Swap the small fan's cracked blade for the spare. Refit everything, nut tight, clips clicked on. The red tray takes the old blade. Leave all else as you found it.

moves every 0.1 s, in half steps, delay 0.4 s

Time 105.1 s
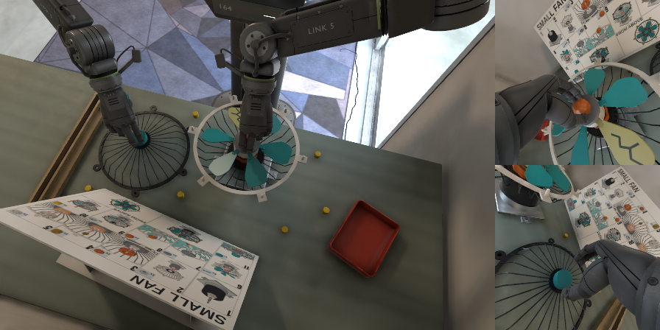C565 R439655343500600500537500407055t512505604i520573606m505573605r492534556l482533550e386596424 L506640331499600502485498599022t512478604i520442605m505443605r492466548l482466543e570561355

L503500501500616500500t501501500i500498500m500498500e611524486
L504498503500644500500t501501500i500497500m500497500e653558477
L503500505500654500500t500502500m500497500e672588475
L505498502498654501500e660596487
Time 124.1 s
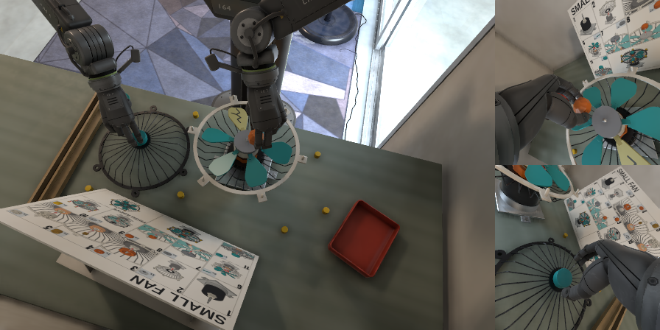C565 R439655344500600500537500407055t512505604i520573606m505573605r492534556l482533550e386596424 L514630323500600501485499599022t514477604i520441605m505443605r491464547l481465543e577552363

L571516439497596499500
L568522438497596499500
L567532437498594501500
L559554443496582502500
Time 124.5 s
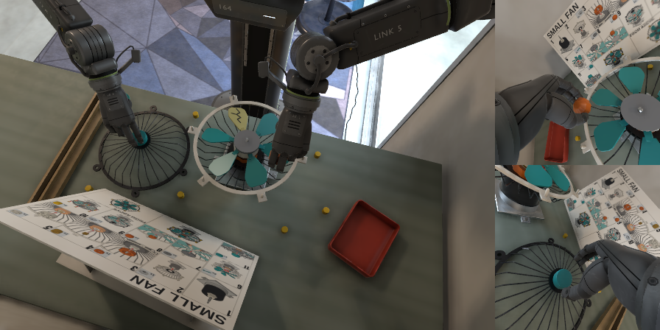C565 R439655343500600500536500407055t512505604i520573606m505573605r492534556l482533550e386596424 L524632313500600501538499593022t513477604i520441605m504444606r491464547l481465543e603572361

L544584459496562502500
L530610474496542502500
L517624485498526501500e490556478
L514624491498518501500e485550478
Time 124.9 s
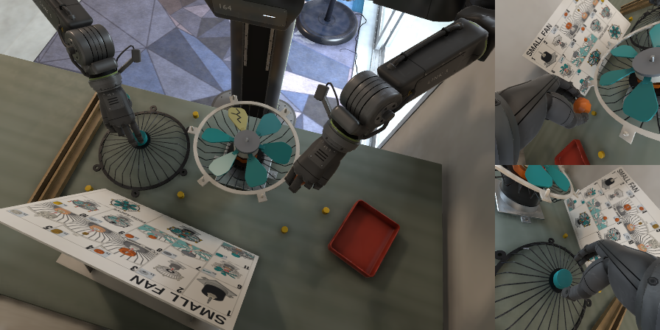C565 R439655343500600500536500407055t512505604i520573606m505573605r492534556l482533550e386596424 L535637303501600501579499561022t513477604i520441605m504444606r491464547l481465543e611584362

L510616493497516499500
L509602496497512499500
L505584497
L503566501500504500500
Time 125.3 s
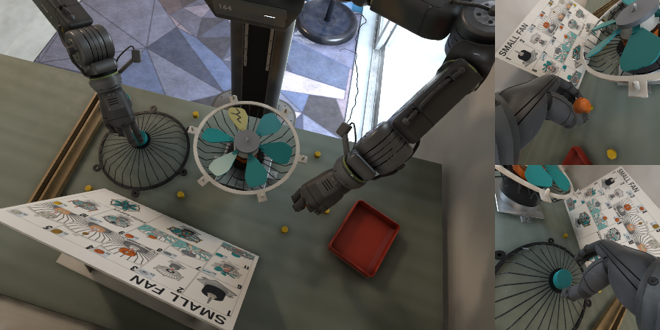C565 R439655343500600500536500407055t512505604i520573606m505573605r492534556l482533550e386596424 L539657298500600500590500544022t513477604i520441605m504444606r491464547l481465543e611594359

L501552502t499490497i499506498m501505498
L501538502
L501522502
Li500506499
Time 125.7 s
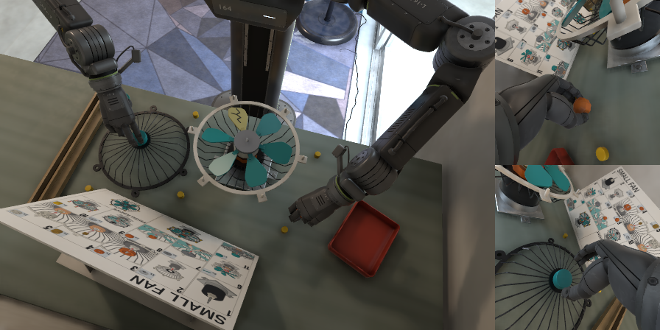C565 R439655343500600500536500407055t512505604i520573606m505573605r492534556l482533550e386596424 L541672297500600500592500539022t513477604i520441605m504444606r491464547l481465543e609601357

hold
hold
hold
hold
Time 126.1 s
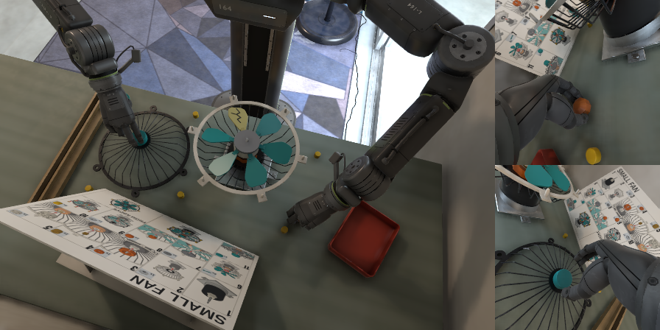C565 R439655343500600500536500407055t512505604i520573606m505573605r492534556l482533550e386596424 L541677297500600500592500539022t512477604i520441605m505443605r491464547l481465543e608604356

Lt502489498
L498498501
hold
hold
hold
